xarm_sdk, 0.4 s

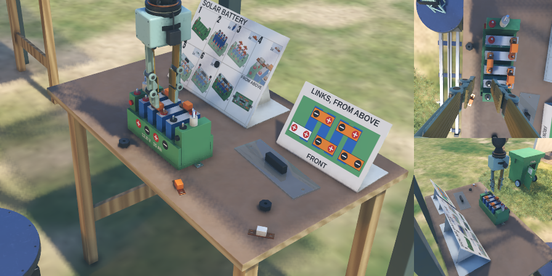R 468 -553 999, 0 0 -100, 100 -9 0, 44. Base. Camera -320 -1713 1787, 53 65 -55, 79 -61 3
arm.set_servo_cartesian([467.6, -553.0, 999.5, -179.8, 0.2, 85.0])
arm.set_gripper_position(211)
base.move(0.0, 0.0, 0.0)

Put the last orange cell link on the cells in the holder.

arm.set_servo_cartesian([436.6, -639.9, 977.2, -179.6, 0.5, 79.8])
